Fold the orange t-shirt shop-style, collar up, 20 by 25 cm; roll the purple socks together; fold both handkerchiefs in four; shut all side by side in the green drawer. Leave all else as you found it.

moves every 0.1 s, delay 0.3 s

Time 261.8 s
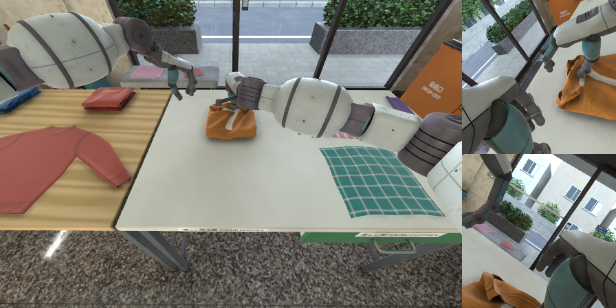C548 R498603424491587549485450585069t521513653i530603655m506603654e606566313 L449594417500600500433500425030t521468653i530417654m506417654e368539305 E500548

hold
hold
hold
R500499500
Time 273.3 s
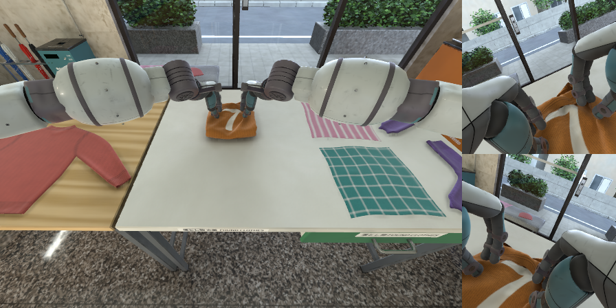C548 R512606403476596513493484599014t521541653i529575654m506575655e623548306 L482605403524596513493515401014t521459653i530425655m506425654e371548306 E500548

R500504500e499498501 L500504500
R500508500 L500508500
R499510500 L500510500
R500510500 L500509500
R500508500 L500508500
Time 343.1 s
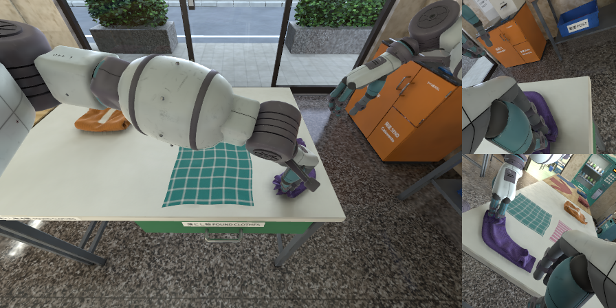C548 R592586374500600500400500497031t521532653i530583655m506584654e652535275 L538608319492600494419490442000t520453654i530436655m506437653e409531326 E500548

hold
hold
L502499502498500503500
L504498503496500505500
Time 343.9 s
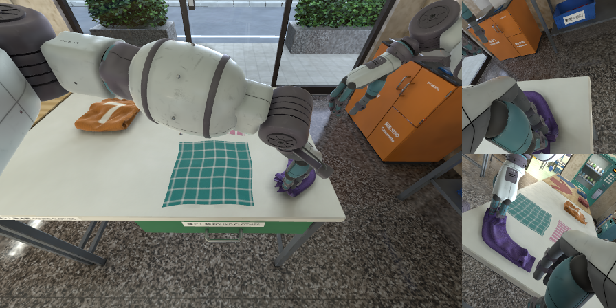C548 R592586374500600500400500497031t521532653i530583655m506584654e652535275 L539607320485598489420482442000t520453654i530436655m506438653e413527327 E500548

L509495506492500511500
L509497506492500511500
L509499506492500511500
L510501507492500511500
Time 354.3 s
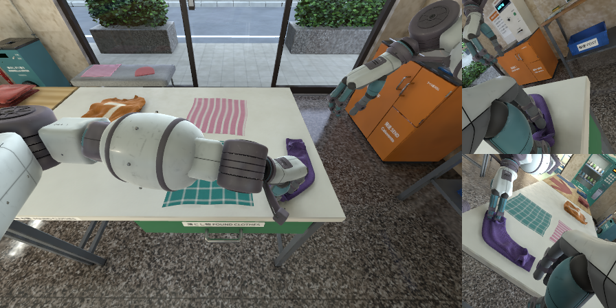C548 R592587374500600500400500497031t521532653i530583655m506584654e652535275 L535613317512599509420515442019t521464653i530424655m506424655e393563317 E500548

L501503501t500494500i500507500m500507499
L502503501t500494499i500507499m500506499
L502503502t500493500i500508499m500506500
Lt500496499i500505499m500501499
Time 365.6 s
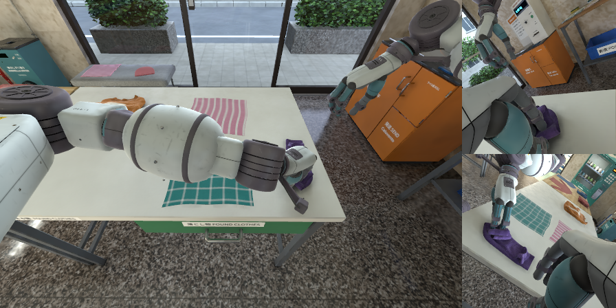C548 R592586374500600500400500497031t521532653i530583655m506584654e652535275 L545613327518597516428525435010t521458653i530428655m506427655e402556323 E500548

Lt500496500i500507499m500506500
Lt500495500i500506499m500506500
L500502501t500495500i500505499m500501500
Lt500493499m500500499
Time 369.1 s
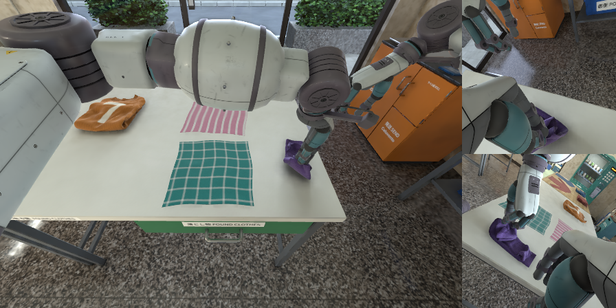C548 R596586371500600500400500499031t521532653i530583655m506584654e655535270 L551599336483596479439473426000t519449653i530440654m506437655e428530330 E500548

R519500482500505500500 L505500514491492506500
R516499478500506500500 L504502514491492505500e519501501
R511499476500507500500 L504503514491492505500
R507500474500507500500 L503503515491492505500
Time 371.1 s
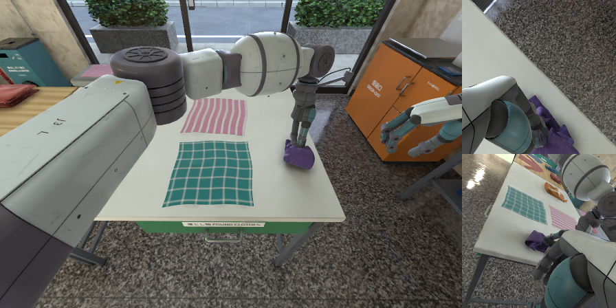C548 R612587331500600500407500538031t521532653i530583655m506584654e670536219 L556608360485562423488421440000t519448653i530440654m506437655e461542330 E500548

hold
R500499500
hold
hold
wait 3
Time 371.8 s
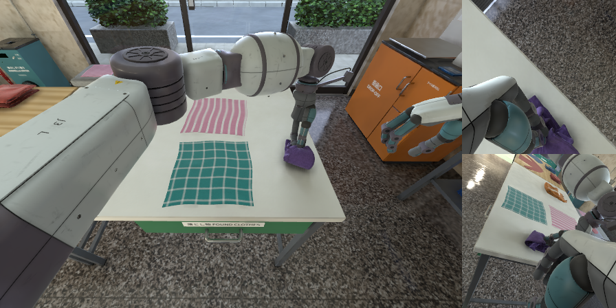C548 R612586332500600500407500538031t521532653i530583655m506584654e670536219 L556608360485562423488421440000t519448653i530440654m506437655e461542331 E500548

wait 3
L499503503
L499507505
L500508505
L500506503
L500503502
hold
hold
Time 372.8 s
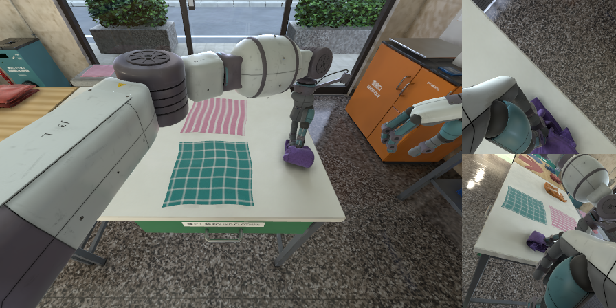C548 R612586331500600500407500538031t521532653i530583655m506584654e670536219 L556610361485562423488421440000t519448653i530440654m506437655e462544330 E500548

hold
L500500501
L500499502t505477490i499515493m501507495
L500498503t503495497i500498499m500495498
L501497504t502512500i500491499m500486500
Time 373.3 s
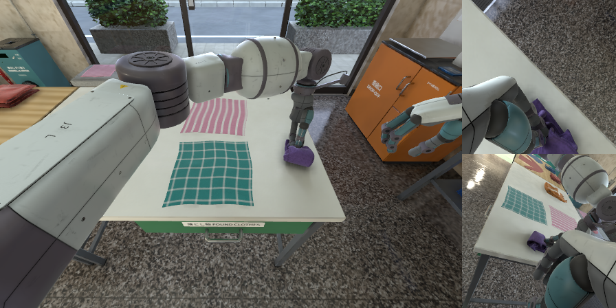C548 R612586332500600500407500538031t521532653i530583655m506584654e670536219 L556611362485562423488421440000t519448653i530440654m506437655e462544330 E500548

L501497505501500500500t502516501i501484501m500486500
L500496506502500500500t503515502m500487501
L500494506503500499500t501507501i500490501m500494500
L501492507505500499500m500498500
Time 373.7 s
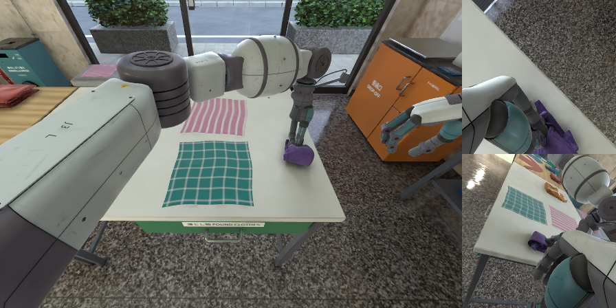C548 R612586332500600500407500538031t521532653i530583655m506584654e670536219 L556610363485562423488421440000t519450652i529436654m506432654e463544330 E500548

L501490508508500499500
L501487508511500498500
L500483505513500497500t499500500e482478503
L499481502514500497500e478476502
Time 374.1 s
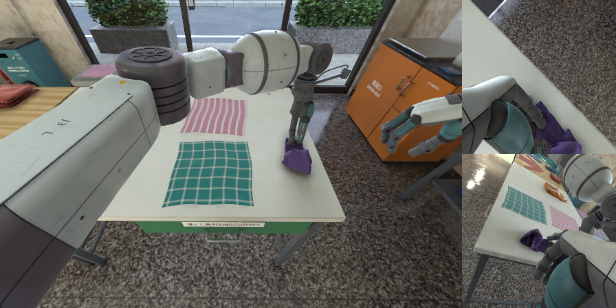C548 R612586331500600500407500538031t521532653i530583655m506584654e670536219 L556608366486565426487424436022t522464653i530422655m506420655e462542330 E500548

L499486501509500498500
L500496500503500499500
R501501500
hold
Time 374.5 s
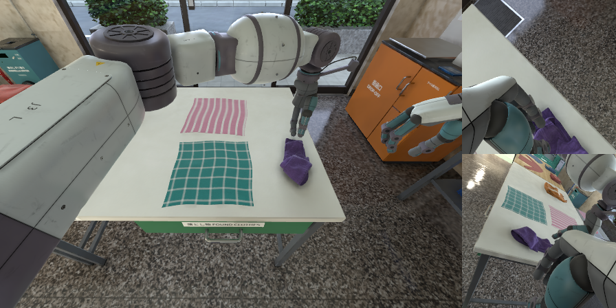C548 R612587332500600500407500538031t521532653i530583655m506584654e670536219 L556601369488578439485438423022t521464653i530421655m506420655e455533331 E500548

hold
hold
L500499499
hold
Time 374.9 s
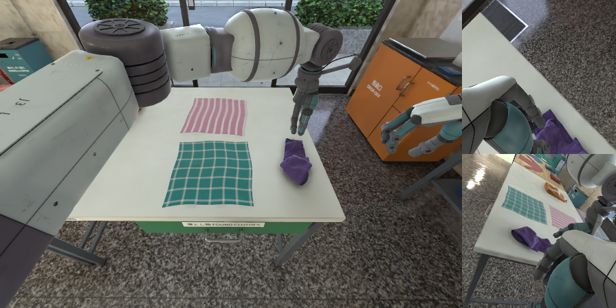C548 R612587331500600500407500538031t521532653i530583655m506584654e670536219 L556601369489580441485440421022t521464653i530421655m506420655e454533331 E500548

hold
hold
L500496497503501499500t500503500i500497500m500497500
L499493494507501499500t500506500i500493500m500494500
L497489491510502498500t500509500i500490500m500491500
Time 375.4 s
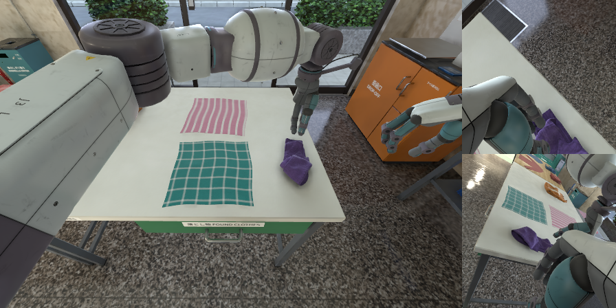C548 R612587331500600500407500538031t521532653i530583655m506584654e670536219 L556600369489580441485440422022t521464653i530421655m506420655e454533331 E500548

L497488489512502497500t500511500i500489500m500489500
L497487489513502497500t500511500i500489500m500489500
L497489487514502497500t500512500i500489500m500489500
L497491486514502496500t500512500i500489500m500489500e479484498
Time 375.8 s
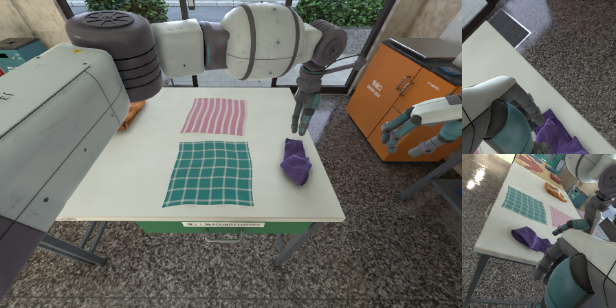C548 R612587331500600500407500538031t521532653i530583655m506584654e670536219 L556598367489585449482447417034t521469653i530415655m506415655e450529331 E500548

L496495484513502496500t500512500i500489500m500489500e482486498
L496497483513502496500t501509500i500491500m500491500e484489498
Re500500500 L496500482514502497500e485491498
L496501482514502496500e488491498
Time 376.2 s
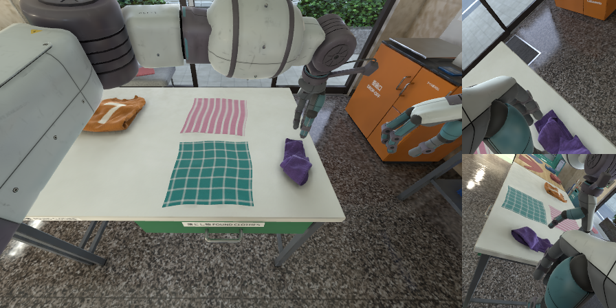C548 R612587331500600500407500538031t521532653i530583655m506584654e670536219 L555594363492594468477467408062t521483653i530401655m506401655e440523331 E500548

L497500481513502496500t500501500
L496504481512502497500
L497500485511501497500
L497502488509501497500
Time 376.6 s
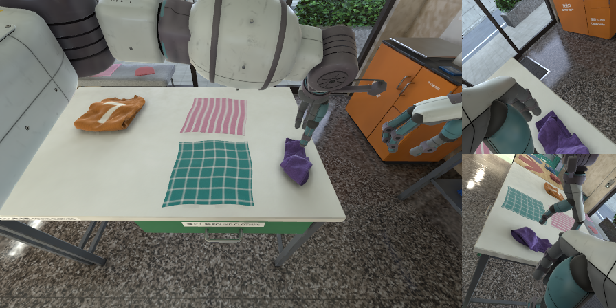C548 R612586331500600500407500538031t521532653i530583655m506584654e670536219 L554592356497599489473489404079t522492654i530392655m506392655e433517329 E500548

L498502492507501498500
L499501495
hold
L501500500
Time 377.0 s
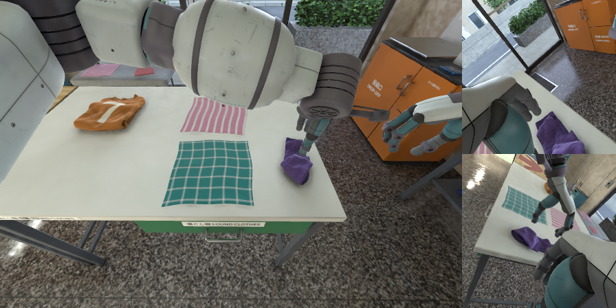C548 R612585331500600500407500538031t521532653i530583655m506584654e670536219 L552592350502600506471506404080t521492653i530392655m506392655e430516329 E500548

hold
hold
hold
hold
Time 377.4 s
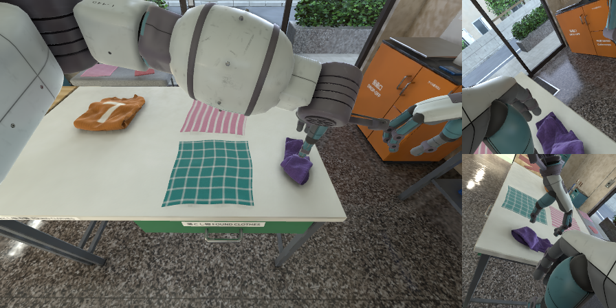C548 R612585331500600500407500538031t521532653i530583655m506584654e670536219 L552592349503600509471509405080t521492653i530392655m506392655e430516329 E500548

L500501501
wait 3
L499501496501502500500t500497500i500503500m500504500
L497503493501505500500t500494500i500506500m500507500
L496505490501508499500t500491500i500509500m500510500
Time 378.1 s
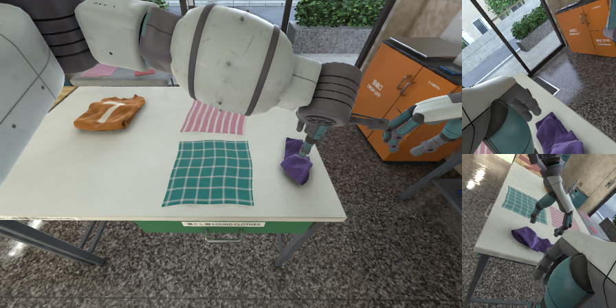C548 R612585331500600500407500538031t521532653i530583655m506584654e670536219 L552593349503600508471509405080t521492653i530392655m506392655e430516329 E500548

L495506489501509499500t500489500i500510500m500511500
L494506487501509499500t500490500i500511500m500511500
L494506487501510499500t500491500i500511500m500511500e484503498
Re500500500 L494507486501511499500t500491500i500505500m500506500e484502497
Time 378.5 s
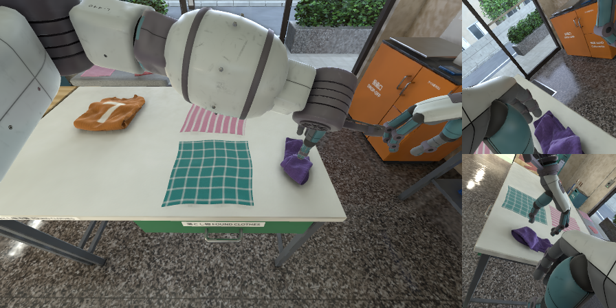C548 R612585331500600500407500538031t521532653i530583655m506584654e670536219 L551594346504599510465510407068t522487654i530398655m506399655e427517329 E500548

L494507486501510499500t500498500i500505500m500504500
L494505487501510499500t500497500
L494509486501510499500t500499499m500502499
L495508488501510499500t500492499i500506499m500503499
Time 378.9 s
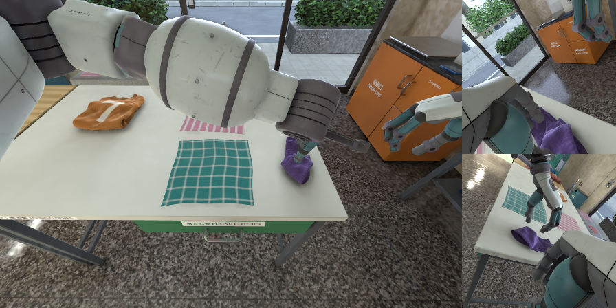C548 R612584331500600500407500538031t521532653i530583655m506584654e670536219 L549596340506599511451512414044t522476654i530410655m506412655e421518328 E500548

L495510488501509499500t500498500i500500499m500499500
L496512491500507499500i500499500m500499500e493506498
L497513495500504500500
L499515498
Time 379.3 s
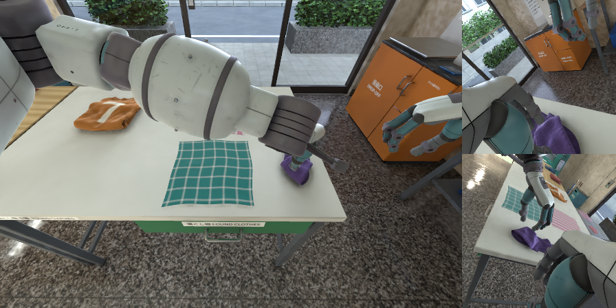C548 R612585331500600500407500538031t521532653i530583655m506584654e670536219 L547600335509599512439515422037t522472653i530414655m506414654e415521327 E500548

L500516499
L500515500
L500512500
L500511499
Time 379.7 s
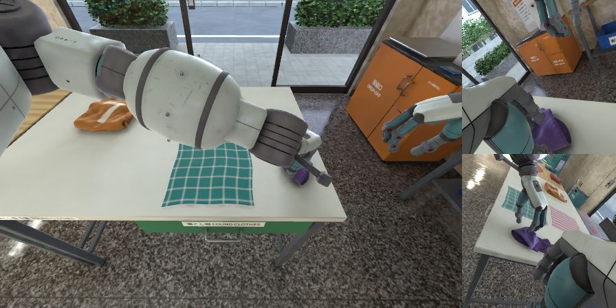C548 R612585331500600500407500538031t521532653i530583655m506584654e670536219 L546605332510599512434516427037t522471653i530413655m506413654e413525327 E500548

L500508500e499504501
hold
L500502500
Lm500499501
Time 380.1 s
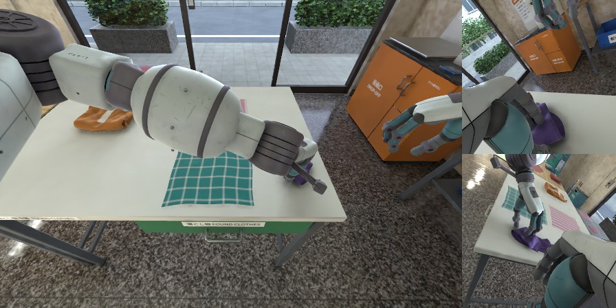C548 R612585331500600500407500538031t521532653i530583655m506584654e670536219 L546611332510599512434516426038t522471653i530413655m506413654e413530327 E500548

hold
Lt500498500i500502500m500501501
Lt500495500i500505500m500505500
Lt500495500i500505500m500505500
L500502500t500495500i500505500m500506500
Lt500496500i500506500m500505500
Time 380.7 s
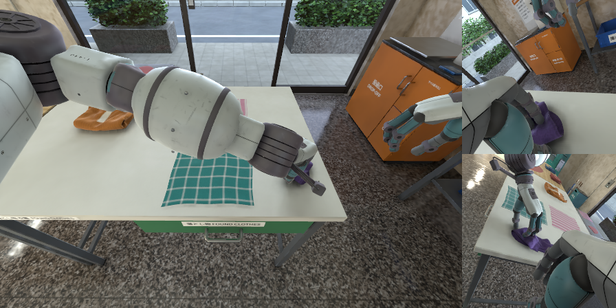C548 R612585331500600500407500538031t521532653i530583655m506584654e670536219 L546611332510599512434516426037t522471653i530413655m506413655e413530327 E500548

Lt500496500i500506500m500505500
Lt499496500i500506500m500506500
Lt499496500i500506500m500505500
Lt500495500i500507500m500505500
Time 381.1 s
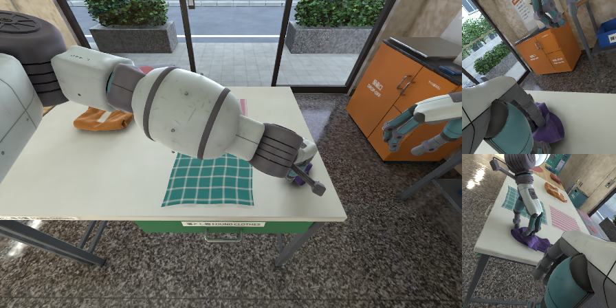C548 R612585331500600500407500538031t521532653i530583655m506584654e670536219 L546611332511599512434516427025t522465653i530419655m506419655e413530327 E500548

Lt500495500i500507500m500506500
Lt500495500i500508499
Lt500495500i500508499m500506500
Lt500495500i500508499m500506500
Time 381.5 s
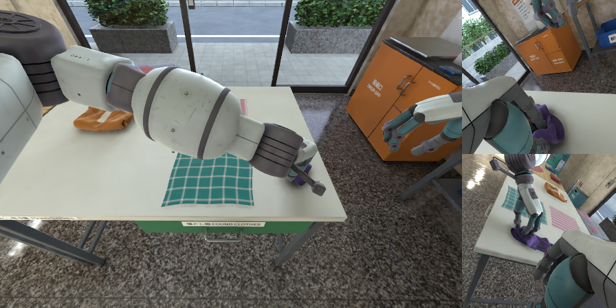C548 R612585331500600500407500538031t521532653i530583655m506584654e670536219 L546611332511599512434516427015t521460653i530425655m506425655e413530327 E500548

Lt500494500m500506500
Lt500493499i500502499m500506499
Lt500490497i500508497m500504498
Lt502477492i499517494m501507496
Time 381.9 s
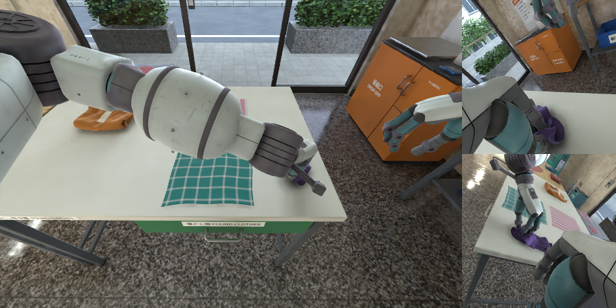C548 R612585331500600500407500538031t521532653i530583655m506584654e670536219 L546611332511599512434516427005t522456654i530432656m506430655e413530327 E500548

Lt503467486i499525490m501511494
Lt504464485i499527489m501511495
L499503500
hold
